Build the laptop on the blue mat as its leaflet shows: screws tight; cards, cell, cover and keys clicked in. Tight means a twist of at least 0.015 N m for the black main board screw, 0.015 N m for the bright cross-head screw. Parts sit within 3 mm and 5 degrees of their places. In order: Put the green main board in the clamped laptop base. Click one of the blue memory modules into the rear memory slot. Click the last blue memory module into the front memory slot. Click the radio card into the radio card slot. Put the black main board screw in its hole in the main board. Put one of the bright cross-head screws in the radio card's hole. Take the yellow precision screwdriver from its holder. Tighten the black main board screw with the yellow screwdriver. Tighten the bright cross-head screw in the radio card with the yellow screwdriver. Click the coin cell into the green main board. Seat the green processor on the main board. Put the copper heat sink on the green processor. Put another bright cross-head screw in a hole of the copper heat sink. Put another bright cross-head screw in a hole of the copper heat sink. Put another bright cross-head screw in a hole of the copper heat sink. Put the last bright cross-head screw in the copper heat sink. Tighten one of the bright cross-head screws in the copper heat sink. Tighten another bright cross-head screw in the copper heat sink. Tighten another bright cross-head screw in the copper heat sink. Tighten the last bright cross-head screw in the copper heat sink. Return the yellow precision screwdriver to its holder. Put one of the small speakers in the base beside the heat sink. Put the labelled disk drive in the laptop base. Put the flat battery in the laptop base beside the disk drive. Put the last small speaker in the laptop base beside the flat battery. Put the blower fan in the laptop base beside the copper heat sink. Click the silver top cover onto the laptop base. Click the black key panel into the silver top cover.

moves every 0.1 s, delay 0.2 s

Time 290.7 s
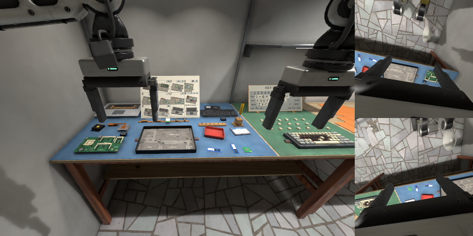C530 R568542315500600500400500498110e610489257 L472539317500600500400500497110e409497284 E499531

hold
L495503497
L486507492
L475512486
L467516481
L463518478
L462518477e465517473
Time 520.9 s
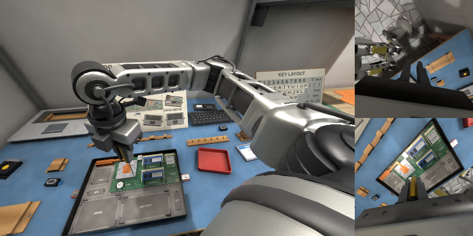C539 R465577304500600500595500469016e527533341 L405559234500600500425500566016e390520165 E461539

R500500500500441500500
R500500500500440500500e500497500
R500500500500440500500
R500500501500441501500
R500500500500441501500
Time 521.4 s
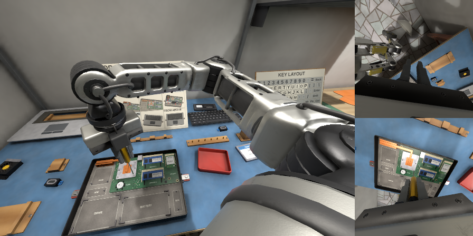C539 R465577304500600500580500560016e526534341 L405559234500600500425500566016e390520165 E461539

R500500500500440500500
R500500500500440500500
R500500500500441500500
R500500500500441500500
R500500500500440500500
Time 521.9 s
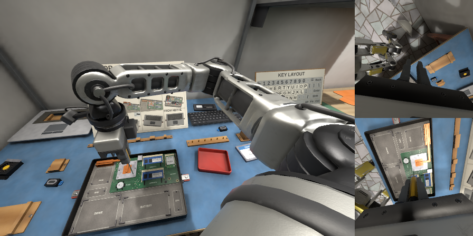C539 R465578305500600500481500598016e526535341 L405560234500600500425500566016e390520165 E461539

R500500500500440500500
R500500500500440500500
R500500500500440500500
R500500500500440500500
R500500500500441500500
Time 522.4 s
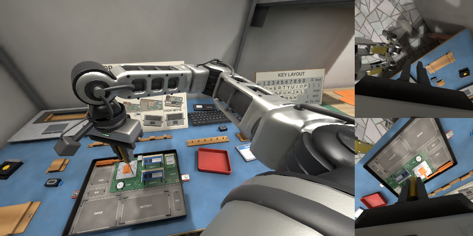C539 R465578304500600500403500525016e526536341 L405560234500600500425500566016e390520165 E461539

R500500500500441500500
R500500500500440500500
R500500500500440500500
R500500500500445500500
R500500500500465500500
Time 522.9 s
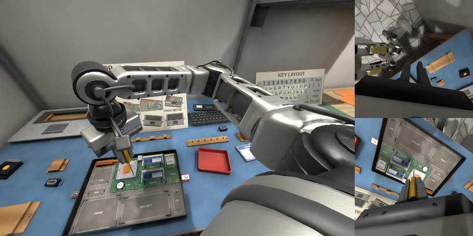C539 R465578305500600500444500417016e526537341 L405560234500600500425500566016e390520165 E461539

hold
R500500500500498500500
hold
hold
R500503500
R500506500500504500500
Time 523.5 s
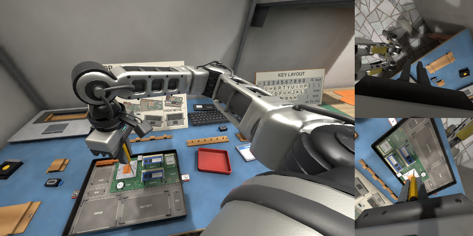C539 R465578305500600500483500401016e526537341 L405560234500600500425500566016e390520165 E461539

R500505500500525500500
R500502500500547500500
R500502500500557500500e500498500
R500502500500560500500
R500502500500560500500
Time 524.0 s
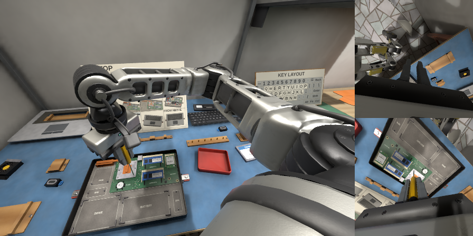C539 R465579305500600500440500420016e526538341 L405560234500600500425500566016e390520165 E461539

R500502500500560500500
R500502500500560500500
R500502500500561500500
R500501500500561500500
R500501500500560500500e502498501
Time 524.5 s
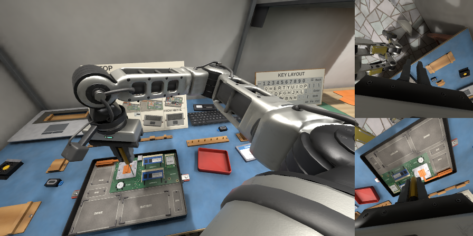C539 R465579305500600500402500518016e526537341 L405560234500600500425500566016e390520165 E461539

R500501500500560500500
R500501500500560500500
R500501500500560500500
R500501500500560500500
R500501500501560500500
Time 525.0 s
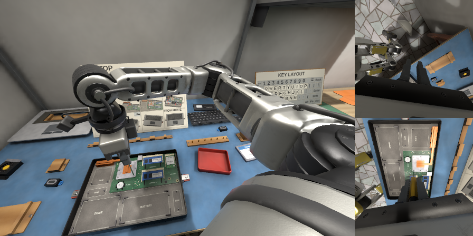C539 R465579305501600500474500597016e526537341 L405560234500600500425500566016e390520165 E461539

R500501500501559500500
R500501500500559500500
R500501500500560500500e502497501
R500501500500560500500
R500501500500560500500
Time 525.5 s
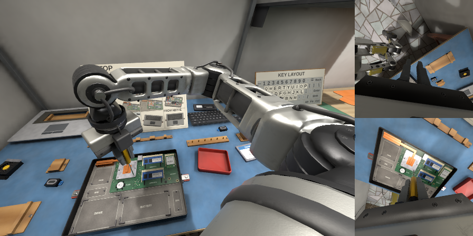C539 R465579304500600500576500566016e526537341 L405560234500600500425500566016e390520165 E461539

R500501500500560500500
R500501500500555500500
R500498500500534500500
R500495500500509500500
R500495500500477500500
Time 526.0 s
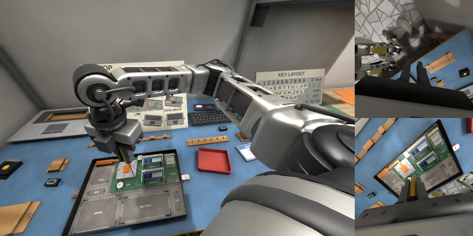C539 R465579304500600500594500467016e526536341 L405559234500600500425500566016e390520165 E461539

R500498500500453500500
R500500500500443500500
R500500500500441500500
R500500500500440500500
R500500500500440500500
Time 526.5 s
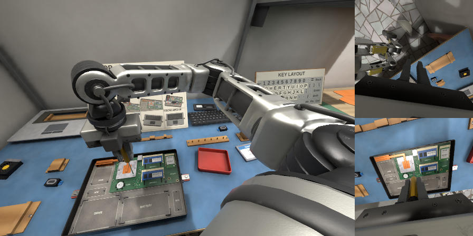C539 R465577304500600500595500531016e526536341 L405559234500600500425500566016e390520165 E461539

R500500500500441500500
R500500500500441501500
R500500500500440501500
R500500500500440500500
R500500500500440500500
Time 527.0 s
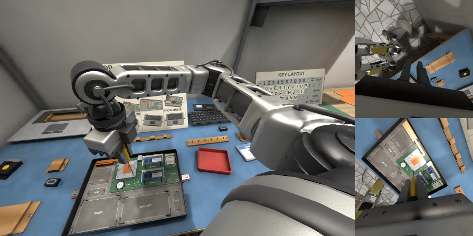C539 R465577304500600500514500599016e526537341 L405559234500600500425500566016e390520165 E461539

R500500500500440500500e502489501
R500500500500441500500e503484502
R500499500500441500500
R500500501500440500500
R500499501500440500500
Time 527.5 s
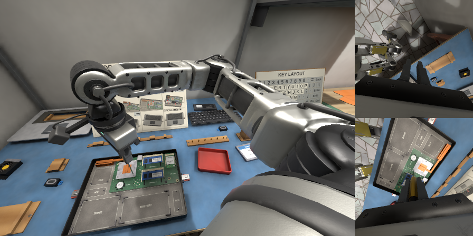C539 R465577304500600500417500556016e526533341 L405559234500600500425500566016e390520165 E461539

R500500500500441500500
R500500499500441500500
R500500500500440500500
R500500500500440500500
R500500500500440500500
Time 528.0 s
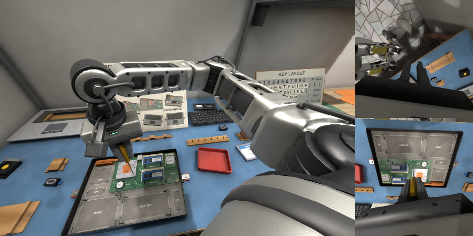C539 R465577304500600500408500460016e526534341 L405559234500600500425500566016e390520165 E461539

R500500500500444500500
R500500500500465500500e500497500
hold
hold
R500500500500500500500
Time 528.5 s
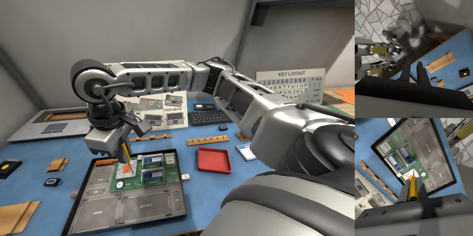C539 R465577304500600500482500402016e526534341 L405559234500600500425500566016e390520165 E461539

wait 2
R500503500
R500506500500504500500
R500505500500524500500
R500502500500547500500
R500502500500558500500
R500502500500560500500
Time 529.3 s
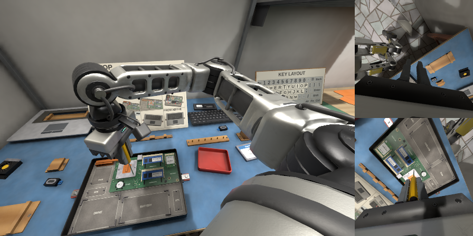C539 R465578305500600500468500405016e527535341 L405559234500600500425500566016e390520165 E461539

R500502500500560500500
R500501500500560500500
R500501500500560500500
R500501500500560500500
R500501500500560500500
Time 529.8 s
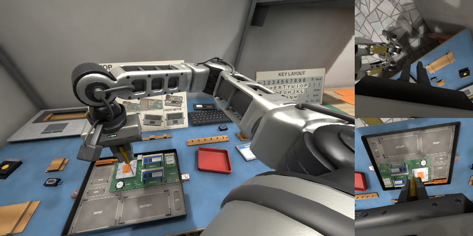C539 R465578305500600500403500474016e526535341 L405559234500600500425500566016e390520165 E461539

R500501500500560500500
R500501500500560500500
R500501500500559500500e500497500
R500501500500559500500
R500501500500560500500
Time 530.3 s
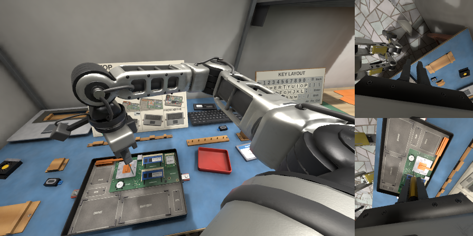C539 R465578305500600500444500583016e526535341 L405559234500600500425500566016e390520165 E461539

R500501500500560500500
R500501500500560500500
R500501500501560500500
R500501500501559500500
R500501500500559500500
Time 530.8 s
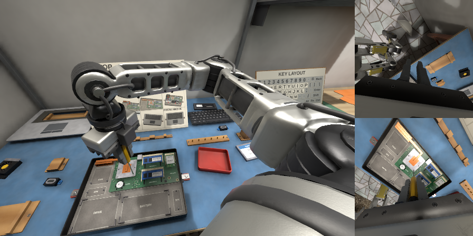C539 R465578305500600500540500592016e527533341 L405558234500600500425500566016e390520165 E461539

R500501501500560500500
R500501501500560500500
R500501500500556500500
R500498500500535500500
R500495500500508500500
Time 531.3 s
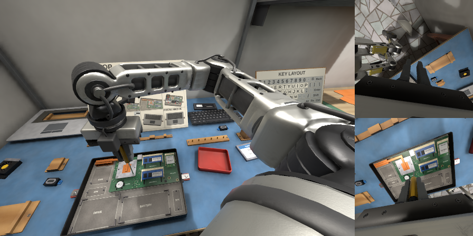C539 R465578304500600500600500504016e527533341 L405559234500600500425500566016e390520165 E461539

R500495500500477500500
R500498500500453500500e499496500
R500500500500443500500
R500500500500441500500
R500500500500440500500
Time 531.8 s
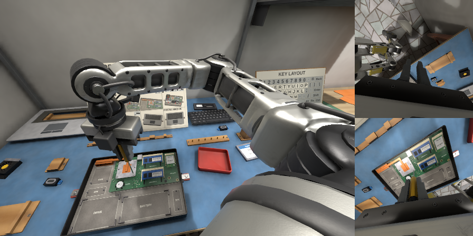C539 R465577304500600499600500498016e527532341 L405559234500600500425500566016e390520165 E461539

R500499500500440501500
R500500500500441501500
R500500501501441500500
R500500500501440500500
R500500500500440500500
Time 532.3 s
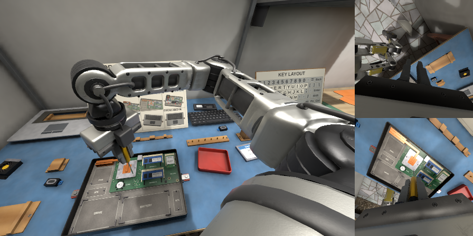C539 R465577304500600500546500589016e527534341 L405559234500600500425500566016e390520165 E461539

R500500500500440500500
R500500500500441500500
R500500500500441500500
R500500500500440500500
R500500500500440500500
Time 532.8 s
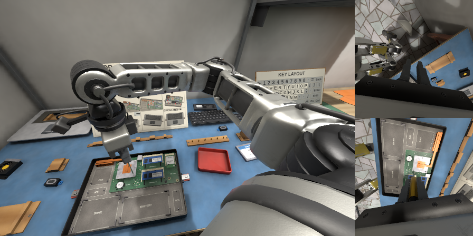C539 R465577305500600500440499580016e526535341 L405559234500600500425500566016e390520165 E461539

R500500500500440499500e499498500
R500500500500441499500
R500500500500441500500
R500500500500440500500
R500500500500440500500
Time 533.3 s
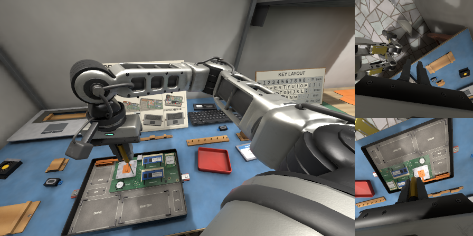C539 R465577305500600500400500492016e526535341 L405559234500600500425500566016e390520165 E461539

R500500500500440500500
R500500500500445500500
R500500500500465500500
hold
R500500500500498500500
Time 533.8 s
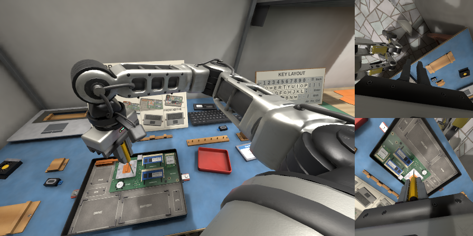C539 R465577305500600500472500404016e526536341 L405559234500600500425500566016e390520165 E461539

hold
hold
R500503500
R500506500500504500500
R500505500500525500500
R500502500500547500500
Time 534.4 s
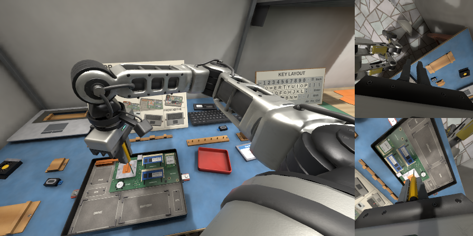C539 R465577305500600500483500401016e526536341 L405559234500600500425500566016e390520165 E461539

R500501500500557500500e500497500
R500501500500559500500
R500501500500560500500
R500501500500560500500
R500501500500560500500
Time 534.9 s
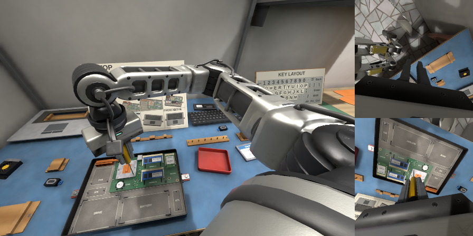C539 R465578305500600500417500444016e526536341 L405559234500600500425500566016e390520165 E461539

R500501500500560500500
R500501500500560500500
R500501500500559500500
R500501500500559500500
R500501500500560500500
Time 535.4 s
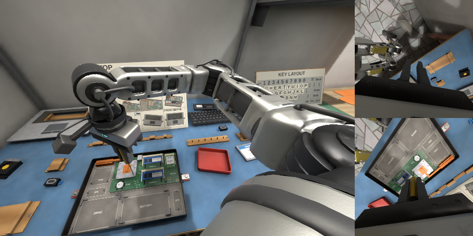C539 R465578305500600500409500541016e526536341 L405559234500600500425500566016e390520165 E461539

R500501500500560500500
R500501500500560500500e500497500
R500501500500560500500
R500501500500559500500
R500501500500559500500
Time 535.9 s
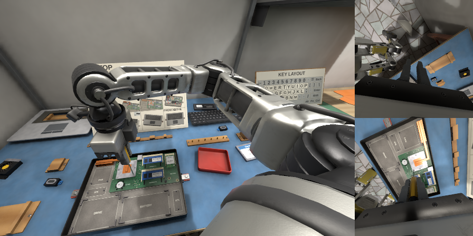C539 R465578304500600500508500600016e526535341 L405559234500600500425500566016e390520165 E461539

R500501500500560500500
R500501500500560500500
R500501500500560500500
R500501500500560500500
R500501500500555500500
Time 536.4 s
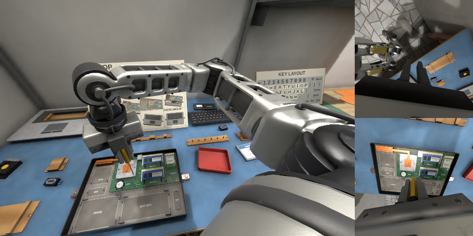C539 R465578304500600500593500537016e527535341 L405559234500600500425500566016e390520165 E461539

R500498500500534499500
R500495500500509499500
R500495500500478500500
R500498500500453501500
R500500501500442500500
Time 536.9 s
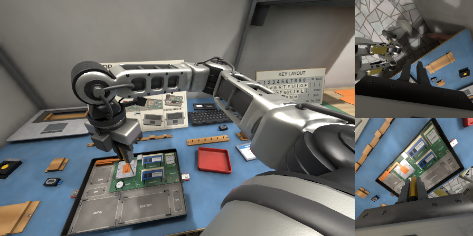C539 R465577304501600500594499465016e526534341 L405559234500600500425500566016e390520165 E461539

R500500501500441500500
R500500500500440500500
R500500500500440501500e501498500
R500500500500441500500
R500500500500441500500
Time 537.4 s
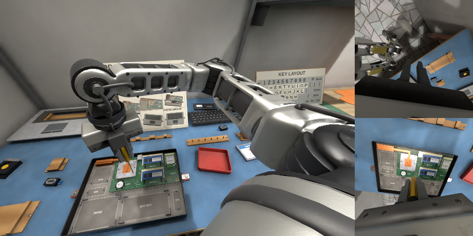C539 R465577305500600500586500551016e526535341 L405559234500600500425500566016e390520165 E461539

R500500499500440500500
R500499500500440500500
R500500500500440500500
R500500500500441500500
R500500500500441500500
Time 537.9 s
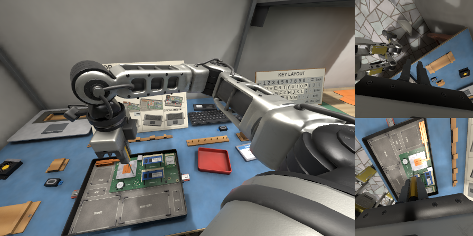C539 R465577304500600500481500598016e526536341 L405559234500600500425500566016e390520165 E461539

R500500500500440500500
R500500500500440500500
R500500500500440500500
R500500500500440500500
R500500500500441500500e502495501
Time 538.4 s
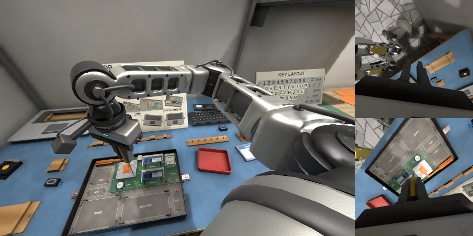C539 R465577304500600500407500536016e526537341 L405559234500600500425500566016e390520165 E461539

R500500500500441500500e502485501
R500499500500440500500
R500499500500440500500
R500500500500445499500
R500500500500465499500
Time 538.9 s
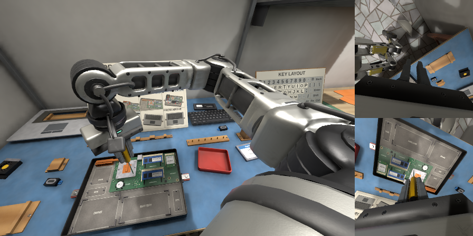C539 R465577304499600500435500424016e527533341 L405559234500600500425500566016e390520165 E461539

R500500500500487500500
hold
hold
R500504500
R500507500500504500500
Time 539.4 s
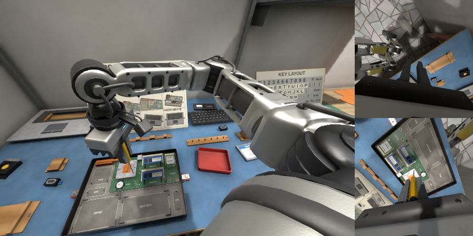C539 R465577304500600500483500401016e527534341 L405559234500600500425500566016e390520165 E461539

R500505500500525500500
R500502500500547500500
R500502500500557500500
R500502500500560500500
R500502500499561500500e501497500
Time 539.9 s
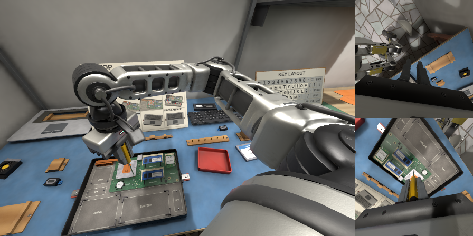C539 R465578305500600500449500414016e527535341 L405559234500600500425500566016e390520165 E461539

R500502500499560500500
R500502500500560500500
R500502500500560500500
R500502500500560500500
R500502500500560500500
